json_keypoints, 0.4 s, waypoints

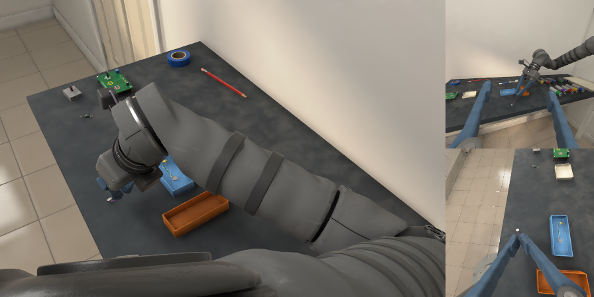R 499 -124 64, 42 36 -84, 65 -76 0, 3. L 476 111 218, 11 -99 -7, -99 -11 -8, 124. Camera -9 -274 586, 74 -4 -67, -8 -100 -3
{"right": {"points": [449.0, -166.7, 164.3, 491.7, -115.3, 64.0, 506.5, -132.7, 64.0]}, "left": {"points": [462.0, 229.6, 226.0, 404.4, 102.9, 212.0, 547.1, 118.6, 223.1]}}

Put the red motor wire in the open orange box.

{"right": {"points": [447.3, -171.8, 225.1, 497.4, -128.2, 124.5, 509.4, -148.7, 124.4]}}
